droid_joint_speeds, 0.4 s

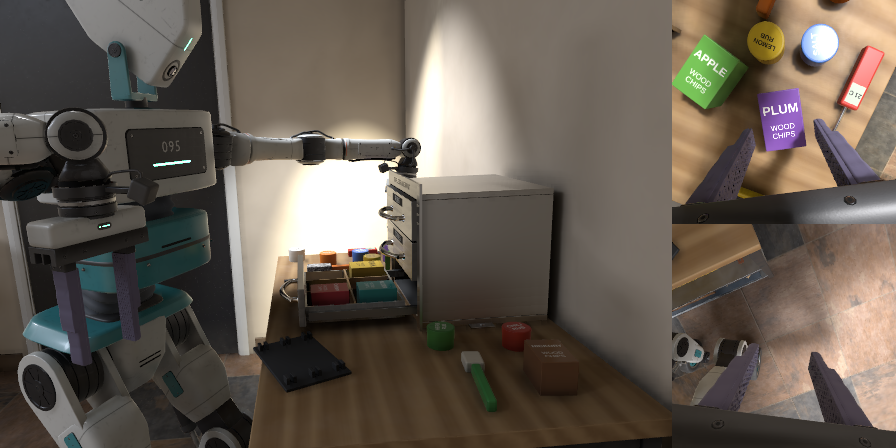R joints 127 79 -121 130 -81 91 50, 329 -331 159, 0 0 -100, -2 -100 0, 63. L joints 77 71 -76 37 -91 95 27, 386 683 87, -7 -12 -99, -88 48 0, 74. Torso joints 290. Base. Camera 849 -724 417, -43 88 -20, 90 43 -4

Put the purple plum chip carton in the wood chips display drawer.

[0.00, 0.00, 0.00, 0.00, 0.00, 0.00, 0.00, 0.51, -0.10, -0.04, 0.00, -0.07, 0.05, -0.09, -0.03, 0.42, 0.000, 0.000, 0.000, 0.000]
